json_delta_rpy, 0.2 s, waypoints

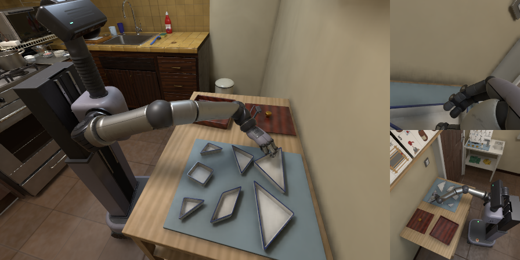R 713 -153 72, 43 -15 -89, 36 -87 33, 16, tips 13 25 105, 20 53 105, 5 54 105, -9 34 56. Base. Camera 473 -599 577, -6 75 -66, 100 4 -5

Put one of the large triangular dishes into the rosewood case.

{"arm": {"position": {"x": -9.4, "y": 6.6, "z": -8.0}, "rotation": {"roll": -1.4, "pitch": 2.4, "yaw": 0.5}, "thumb": {"thumb_x": -0.1, "thumb_y": 0.1, "thumb_z": 0.0}, "index": {"index_x": 0.0, "index_y": 0.2, "index_z": 0.0}, "middle": {"middle_x": 0.0, "middle_y": 0.2, "middle_z": 0.1}, "ring": {"ring_x": 0.0, "ring_y": 0.1, "ring_z": 0.0}}}
